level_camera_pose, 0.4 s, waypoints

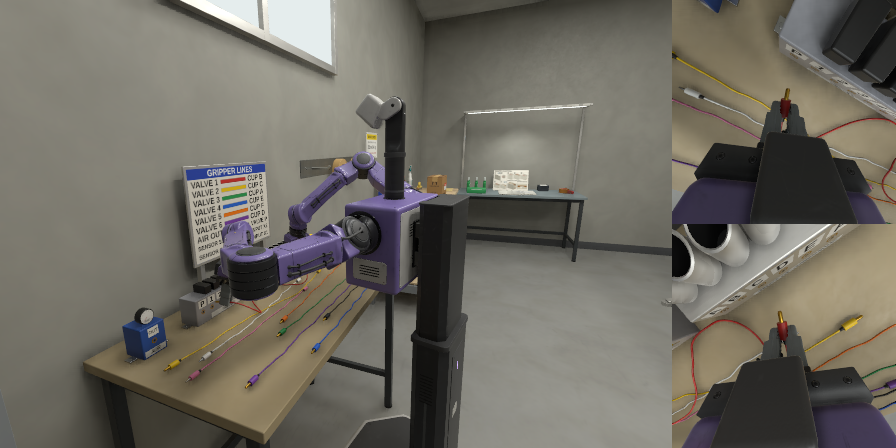R -183 438 1283, -19 96 19, 70 0 72, 12. L -344 437 931, -27 96 2, 10 1 100, 13. Base. Camera 521, 0 22 98, 100 2 0
R454609571481596519570500572012 L414609483473596502510501600013 B500500500

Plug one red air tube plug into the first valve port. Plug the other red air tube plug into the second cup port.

R447616566476596512544500590000 L412616488475596511538499592000
